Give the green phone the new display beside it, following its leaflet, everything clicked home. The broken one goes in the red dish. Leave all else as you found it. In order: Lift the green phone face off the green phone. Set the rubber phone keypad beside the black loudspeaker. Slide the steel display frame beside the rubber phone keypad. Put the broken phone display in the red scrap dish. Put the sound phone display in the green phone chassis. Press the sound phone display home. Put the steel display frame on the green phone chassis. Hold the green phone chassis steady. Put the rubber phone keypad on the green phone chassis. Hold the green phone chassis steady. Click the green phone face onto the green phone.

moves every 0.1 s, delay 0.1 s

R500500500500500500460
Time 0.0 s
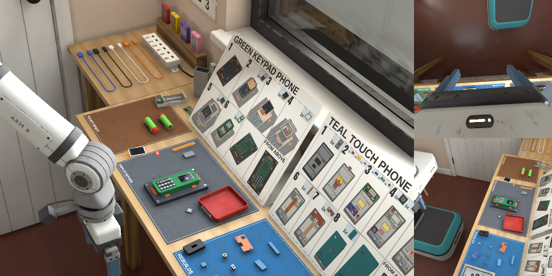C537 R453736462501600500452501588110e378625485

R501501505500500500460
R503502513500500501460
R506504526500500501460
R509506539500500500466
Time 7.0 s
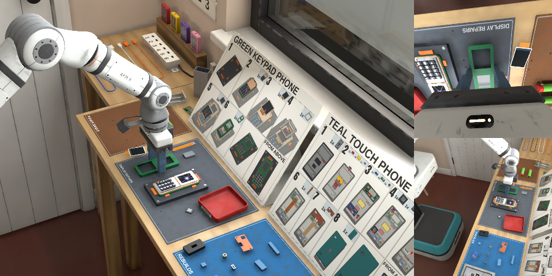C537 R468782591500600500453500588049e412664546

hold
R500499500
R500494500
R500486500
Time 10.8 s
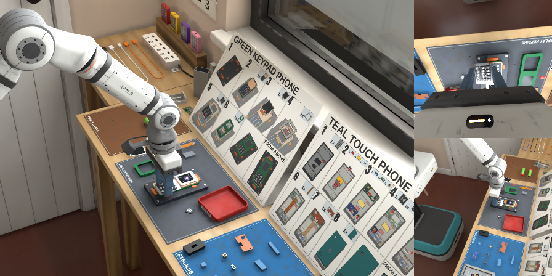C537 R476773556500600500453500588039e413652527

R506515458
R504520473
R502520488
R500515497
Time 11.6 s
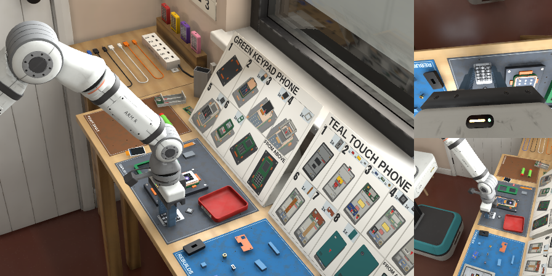C537 R478783541500600499453501588039e419655520

R500500500501500500510
R500500500501500500509
R500501500500500500500
hold
R500499500
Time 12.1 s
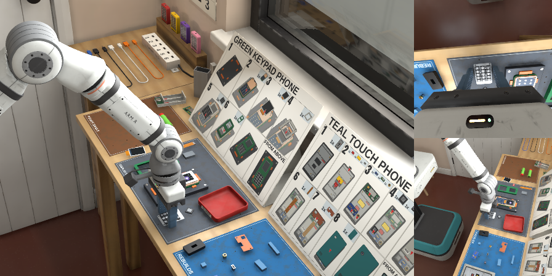C537 R478783541500600500453500588048e419655519

R501492501
R502484504
R506478516
R512477531500500500503
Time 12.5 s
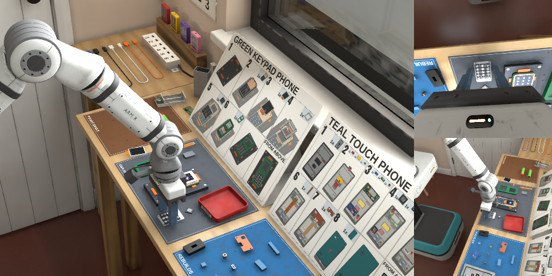C537 R478780541500600500453500588048e418654519

R517485544
R520494549
R520500550
R519501546
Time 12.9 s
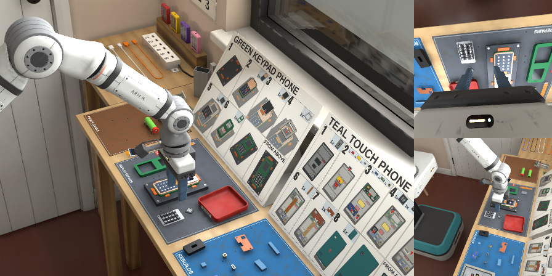C537 R484773558500600500453500588051e418657527

R514502535
R509502522
R504501510
hold
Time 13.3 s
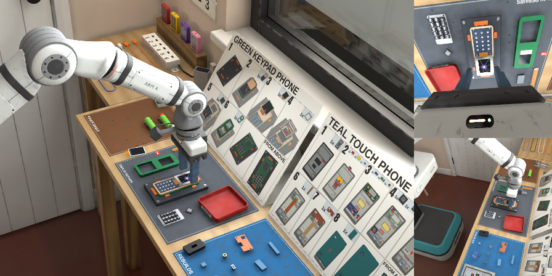C537 R490774573500600500453500588051e421666535

hold
hold
hold
R500505500
R500509500500500500496
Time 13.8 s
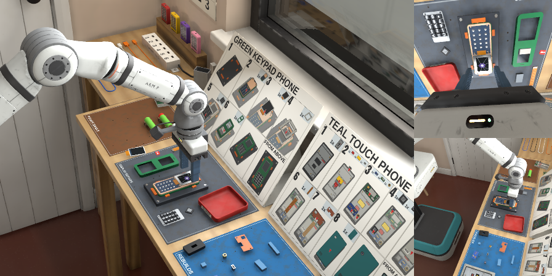C537 R490774574500600500453500588051e421667535

R500509500
hold
R499501499
R500500499500500500491
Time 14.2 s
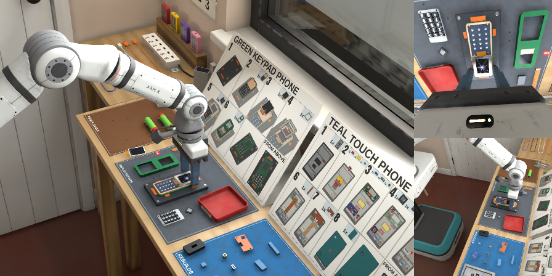C537 R491777574500600500453500588047e422668536

R500500500
R500500500
hold
R500500500500500500496
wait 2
R500497500
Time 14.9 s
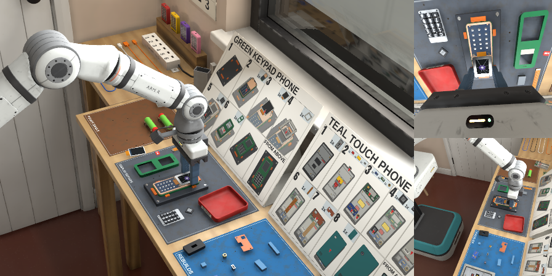C537 R490777574500600500453500588041e422668536

R500493499
R498490493
R495491485
R492493473
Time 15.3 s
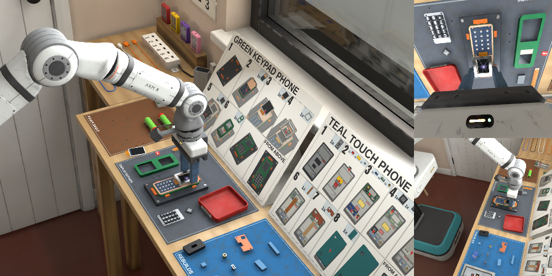C537 R490774572500600500453500588041e421666535

R488497463
R486499456
R486500454
R487506457
